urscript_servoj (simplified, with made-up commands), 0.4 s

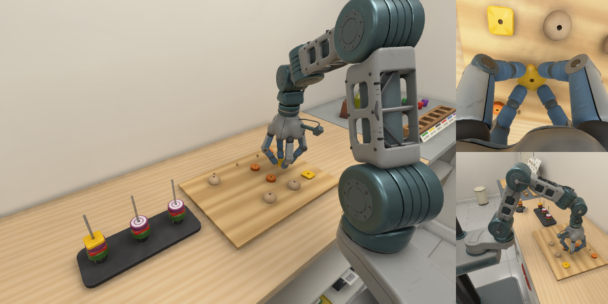R joints 24 0 19 107 0 54 -79, 551 -222 67, 0 0 -100, 58 82 0, 30, tips 0 -25 156, 24 0 156, 0 24 155, -24 0 156. Torso joints 581. Base. Camera 115 343 516, 67 -53 -52, -62 -78 -1
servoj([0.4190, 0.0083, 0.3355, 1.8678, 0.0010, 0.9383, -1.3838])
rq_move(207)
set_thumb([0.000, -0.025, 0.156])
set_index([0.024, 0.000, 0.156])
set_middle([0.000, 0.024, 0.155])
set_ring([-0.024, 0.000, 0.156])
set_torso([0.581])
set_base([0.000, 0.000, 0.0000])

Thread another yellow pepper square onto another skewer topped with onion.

servoj([0.3991, -0.0014, 0.3059, 1.8850, 0.0013, 0.9511, -1.3714])
rq_move(230)
set_thumb([0.000, -0.018, 0.154])
set_index([0.013, 0.000, 0.151])
set_middle([0.000, 0.013, 0.151])
set_ring([-0.013, 0.000, 0.151])
